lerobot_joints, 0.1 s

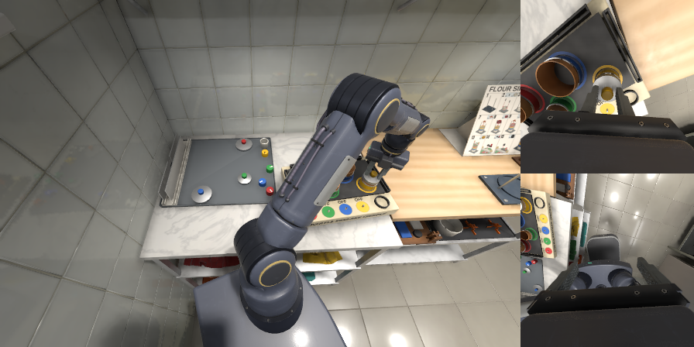R joints -33 16 10 68 -18 109 39, 369 -80 463, 0 0 -100, 0 -100 0, 110. L joints 1 40 -18 75 -9 61 30, 548 343 127, -1 0 -100, 65 -76 0, 31. Torso joints 530. Base. Head 68 52. Camera 1 70 717, 23 57 -79, 93 -37 0
{"right_j1.pos": -32.8, "right_j2.pos": 15.9, "right_j3.pos": 10.4, "right_j4.pos": 68.1, "right_j5.pos": -18.4, "right_j6.pos": 109.4, "right_j7.pos": 39.1, "right_grip.pos": 100, "left_j1.pos": 1.2, "left_j2.pos": 40.3, "left_j3.pos": -17.7, "left_j4.pos": 75.2, "left_j5.pos": -9.3, "left_j6.pos": 61.4, "left_j7.pos": 30.2, "left_grip.pos": 29, "t1.pos": 530.3, "forward.pos": 0.0, "left.pos": 0.0, "turn_left.pos": 0.0, "pan.pos": 68.0, "tilt.pos": 52.1}

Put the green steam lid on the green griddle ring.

{"right_j1.pos": -32.8, "right_j2.pos": 15.9, "right_j3.pos": 10.4, "right_j4.pos": 68.2, "right_j5.pos": -18.4, "right_j6.pos": 109.4, "right_j7.pos": 39.1, "right_grip.pos": 100, "left_j1.pos": 0.6, "left_j2.pos": 38.6, "left_j3.pos": -17.9, "left_j4.pos": 74.5, "left_j5.pos": -9.4, "left_j6.pos": 64.0, "left_j7.pos": 30.0, "left_grip.pos": 32, "t1.pos": 530.3, "forward.pos": 0.0, "left.pos": 0.0, "turn_left.pos": 0.0, "pan.pos": 67.8, "tilt.pos": 52.0}
